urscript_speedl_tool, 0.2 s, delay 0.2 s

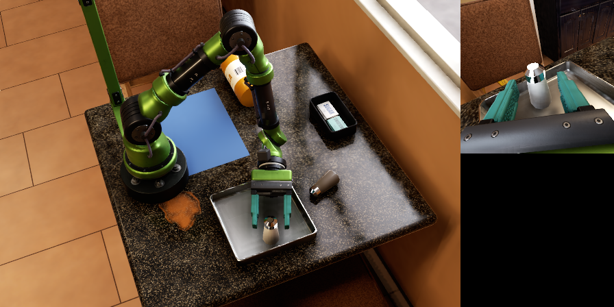R 14 1130 732, -7 25 -97, -100 0 7, 62. Camera 1928, -5 77 64, 100 7 0

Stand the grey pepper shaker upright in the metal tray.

speedl(in_tool([0.035, 0.006, -0.133, -0.26, -0.91, 0.10]), a=5)
rq_move(87)
